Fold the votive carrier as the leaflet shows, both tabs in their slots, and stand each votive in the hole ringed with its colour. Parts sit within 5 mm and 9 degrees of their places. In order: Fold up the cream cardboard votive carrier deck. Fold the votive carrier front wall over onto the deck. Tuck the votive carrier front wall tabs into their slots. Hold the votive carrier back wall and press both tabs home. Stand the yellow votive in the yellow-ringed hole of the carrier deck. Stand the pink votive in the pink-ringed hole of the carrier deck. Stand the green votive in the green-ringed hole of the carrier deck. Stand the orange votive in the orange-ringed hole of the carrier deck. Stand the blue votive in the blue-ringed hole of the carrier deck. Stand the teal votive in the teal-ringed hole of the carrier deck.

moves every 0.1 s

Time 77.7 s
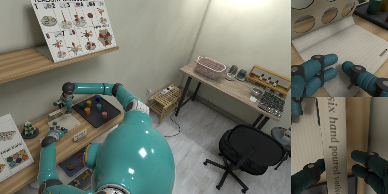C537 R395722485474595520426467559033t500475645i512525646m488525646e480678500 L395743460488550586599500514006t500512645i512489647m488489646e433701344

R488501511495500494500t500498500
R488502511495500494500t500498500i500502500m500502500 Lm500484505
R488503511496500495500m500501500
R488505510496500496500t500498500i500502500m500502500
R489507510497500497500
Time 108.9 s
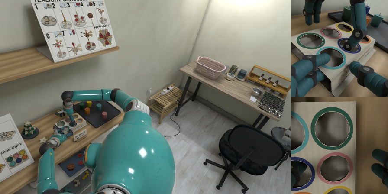C537 R401742480487599510423484561094t500444645i512555647m488555647e480686497 L406741456508539592598481500027t500523645i512478647m488479646e434707337

hold
hold
R502514499
L498499501
R501515499t500498501
L499499501
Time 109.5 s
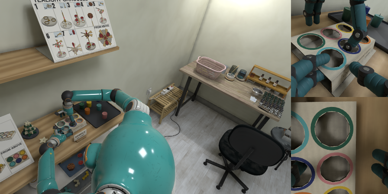C537 R401742480488599510423484561094t500444645i512555647m488555647e480686497 L406741456508539592598481500027t500523645i512478647m488479646e434707337

L499498501
L499498501
L499498501
Rt500498502
L499499501
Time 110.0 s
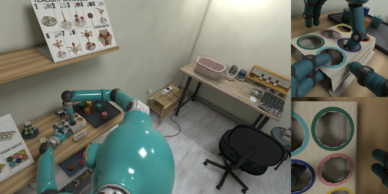C537 R401742480488599510422484561094t500444645i512555647m488555647e480686497 L406740456507539592598481500027t500523645i512478647m488478646e434706336

L499499500
L499499500
L499499501
Rt500497501 L499498501
hold
